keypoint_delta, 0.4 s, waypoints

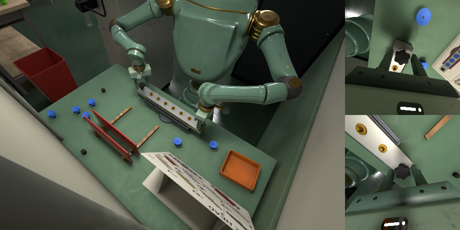R -159 698 708, -1 100 -1, -94 -1 -34, 48. L 155 698 457, -1 100 0, -49 -1 -87, 48. Base. Camera 1657, 2 81 58, 100 -2 0

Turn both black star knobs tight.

R499500500501501500501501500 L500500500499500500499500499 B500500500
